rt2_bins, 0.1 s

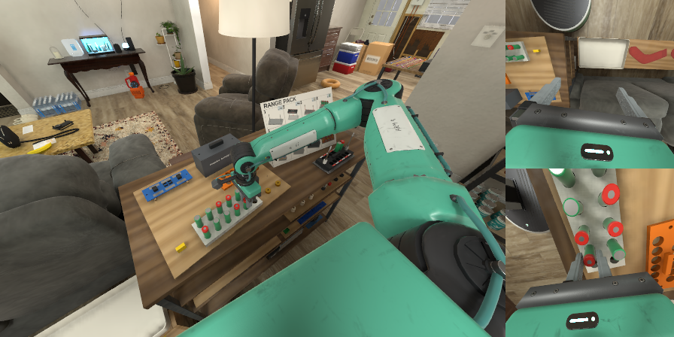R 459 -185 66, -1 0 -100, 99 15 -1, 25. L 405 350 366, 0 0 -100, 0 100 0, 110. Base. Head -28 45. Camera 126 -37 599, 63 -33 -71, -46 -89 0

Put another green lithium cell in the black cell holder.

0 128 128 128 128 128 128 233 128 128 128 128 128 128 0 128 128 128 128 128
